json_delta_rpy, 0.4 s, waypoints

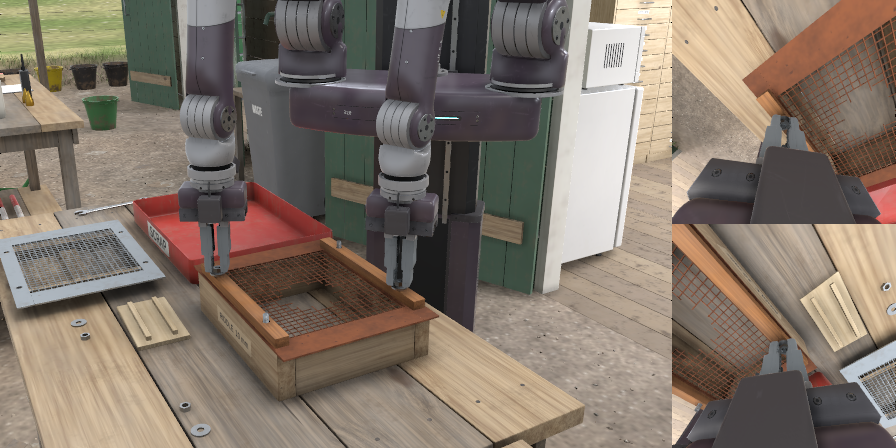R 399 -235 107, 1 0 -100, 29 -96 0, 12. L 374 44 106, 1 -1 -100, -1 -100 1, 12. Base. Camera 1310 211 532, -90 -25 -34, -27 96 0

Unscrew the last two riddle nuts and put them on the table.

{"right": {"position": {"x": -1.4, "y": -1.4, "z": -1.1}, "rotation": {"roll": -0.8, "pitch": 0.6, "yaw": 54.9}, "grip": 0.00}, "left": {"position": {"x": -1.3, "y": -0.1, "z": 0.3}, "rotation": {"roll": -0.3, "pitch": 0.4, "yaw": 55.3}, "grip": 0.00}, "base": {"forward": -0.3, "left": -0.2, "turn_left": 0.0}}
